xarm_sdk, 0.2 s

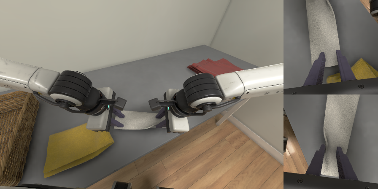R 379 -45 840, 24 22 -94, 96 7 26, 30. L 365 120 844, 27 -19 -94, -96 -7 -26, 30. Base. Head 6 46. Camera 150 8 1235, 69 7 -72, 10 -100 0
right.set_servo_cartesian([379.2, -44.6, 840.4, 164.5, -11.3, 97.2])
right.set_gripper_position(197)
left.set_servo_cartesian([364.7, 120.4, 844.2, -164.4, -11.5, -89.2])
left.set_gripper_position(199)
base.move(0.0, 0.0, 0.0)
head.move(5.6, 45.8)

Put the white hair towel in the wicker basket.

right.set_servo_cartesian([379.2, -44.5, 840.4, 164.5, -11.3, 97.2])
left.set_servo_cartesian([364.9, 120.5, 844.2, -164.4, -11.5, -89.2])
